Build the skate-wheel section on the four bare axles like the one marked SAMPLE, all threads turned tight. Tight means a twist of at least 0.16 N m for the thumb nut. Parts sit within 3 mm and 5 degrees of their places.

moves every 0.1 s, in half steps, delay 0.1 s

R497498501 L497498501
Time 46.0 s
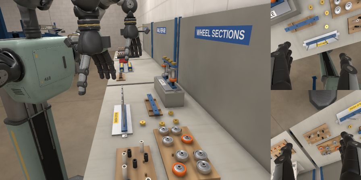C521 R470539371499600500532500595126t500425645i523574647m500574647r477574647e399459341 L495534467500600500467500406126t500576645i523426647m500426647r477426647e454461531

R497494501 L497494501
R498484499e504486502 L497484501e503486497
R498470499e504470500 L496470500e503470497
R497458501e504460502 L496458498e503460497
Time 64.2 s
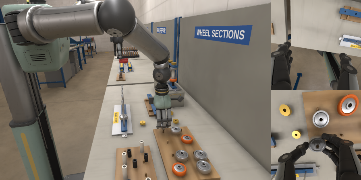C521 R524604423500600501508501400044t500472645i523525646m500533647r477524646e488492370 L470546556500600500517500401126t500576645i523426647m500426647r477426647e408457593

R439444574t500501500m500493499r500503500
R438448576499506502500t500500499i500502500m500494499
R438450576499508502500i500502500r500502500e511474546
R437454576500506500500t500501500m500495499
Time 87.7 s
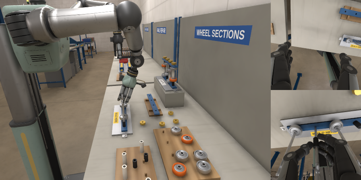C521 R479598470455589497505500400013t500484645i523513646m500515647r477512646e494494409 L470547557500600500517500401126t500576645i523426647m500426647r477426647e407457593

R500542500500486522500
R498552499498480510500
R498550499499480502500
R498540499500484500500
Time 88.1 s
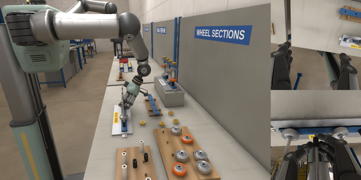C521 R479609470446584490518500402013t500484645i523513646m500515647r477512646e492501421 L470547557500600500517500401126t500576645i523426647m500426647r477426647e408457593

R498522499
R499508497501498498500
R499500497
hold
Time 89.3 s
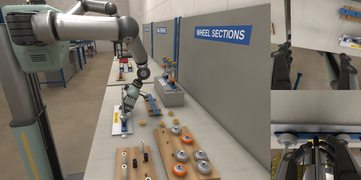C521 R479611470448584489521500402018t500482645i523515646m500517648r477514646e492502423 L470547557500600500517500401126t500576645i523426647m500426647r477426647e408457593

R525458502503500482500t500490500i500511500m500509499r500511500
R532446500506500474500t500488500i500512500m500511499r500513500
R536444495507500473500t500487500i500512500m500511500r500513500
R552454469505502476500t500487500i500512500m500512500r500513500e502446458
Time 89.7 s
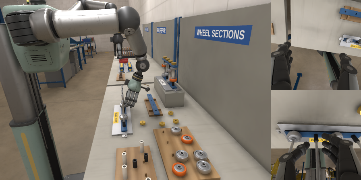C521 R487601471463592492521500402040t500471645i523527646m500528647r477527646e493491416 L470547557500600500517500401126t500576645i523426647m500426647r477426647e408457593

R566470440503504482500t500487500i500512500m500512500r500513500
R571484423503506482500t500487500i500512500m500512500r500512500
R569490420503506482500i500510500m500509500r500509500
R566496419503508482500i500506500r500506500
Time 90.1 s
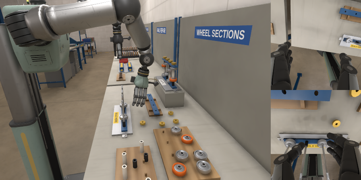C521 R502597457476597496518500402067t500457645i523541646m500541647r477541646e493484402 L470547557500600500517500401126t500576645i523426647m500426647r477426647e408457593

R566498419502510484500e497500429
R565502416502510484500t500499500e495512429
R564502418502510484500e493510439
R565506416502512486500e491518438
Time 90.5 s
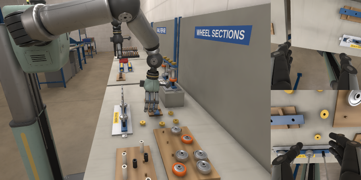C521 R517597439488599499510500400071t500455645i523543646m500543647r477544646e492484386 L470547557500600500517500401126t500576645i523426647m500426647r477426647e407457593

R566506419500512485500e490522444
R564510418500512485500
R566510419500512485500
R562512422499510491500e494522474
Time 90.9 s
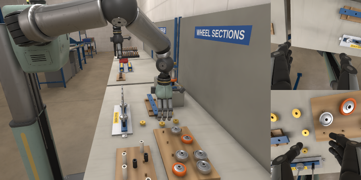C521 R532599422498600500501500400071t500455645i523543646m500543647r477544646e489487375 L470547556500600500517500401126t500576645i523426647m500426647r477426647e407457593

R562514422500508496500e497532481
R561518426501506498500
R558518433500506500500e507532509
R546516445e507538514
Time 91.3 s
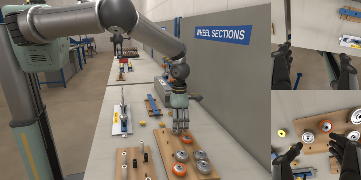C521 R546603405500600500495500400071t500455645i523543646m500543647r477544646e489494373 L470547556500600500517500401126t500576645i523426647m500426647r477426647e408457593

R535514458500502500500e506530518
R517508475
hold
R498496499
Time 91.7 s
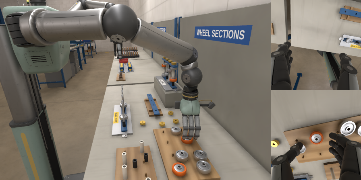C521 R552605399500600500495500400071t500455645i523543646m500543647r477544646e490497374 L470546556500600500517500401126t500576645i523426647m500426647r477426647e407458593

hold
R498502499t500502500i500498500m500498500r500498500
R498522499t500505500i500495500m500495500r500495500
R498542499t500509500i500491500m500491500r500491500
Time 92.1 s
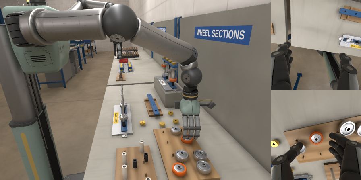C521 R552607399500600500495500400069t500456645i523542646m500542647r477542646e490499375 L470546556500600500517500401126t500576645i523426647m500426647r477426647e407458593

R498542499t500511500i500489500m500489500r500489500
R497532501t500504500i500498500m500498500r500498500
R497518501t500509499i500496500m500496500r500495500
R496508498t500501500i500499500r500499500
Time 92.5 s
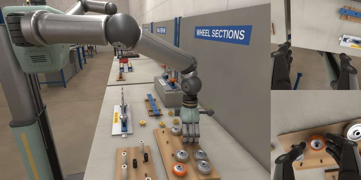C521 R552615400500600500495500400053t500464645i523535647m500535647r477535646e491504377 L470547556500600500517500401126t500576645i523426647m500426647r477426647e407458593

Rt500504500i500495500m500495500r500495500
Ri500499500m500498500r500499500
Rt500516497i500492499m500492499r500492499
Rt500528491i500486497m500486497r500486497
R498494499t500530488i500484496m500483495r500484496
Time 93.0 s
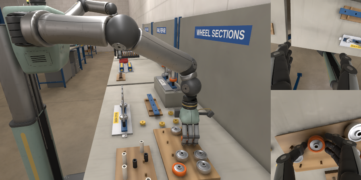C521 R552615399500600500495500400043t500471644i523529646m500532647r477529646e491504377 L470547556500600500517500401126t500576645i523426647m500426647r477426647e407458593

R498488499t500519493i500492498m500486496r500492498
R497476497t500515496i500496500m500484497r500494499
R492462499t500508499i500500501m500487498r500497500
R471448508t500502500i500503501m500491499r500500501
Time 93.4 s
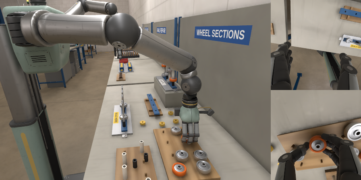C521 R552612400500600500495500400041t500475643i523523645m500534647r477525645e490501375 L470547557500600500517500401126t500576645i523426647m500426647r477426647e407458593

R449436520t500500501i500505501m500493499r500502501
R430436528500502500500t500499500r500503501
R422442533
R419448534
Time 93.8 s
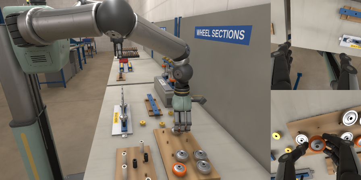C521 R540599405500600500494500400044t500471645i523527646m500533647r477526646e485491364 L470546556500600500517500401126t500576645i523426647m500426647r477426647e407458593

R418452536500500500500t500501500
R418454536500502500500m500496500
R416454535
R414454536
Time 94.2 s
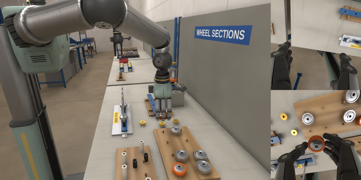C521 R522589412501600500492500400044t500470645i523528646m500531647r477527647e481486357 L470547556500600500517500401126t500576645i523426647m500426647r477426647e407458593

R414456536499502502500e493472495
R416458537e497456507
R414462536e498458510
R413462538502502501500e498466514
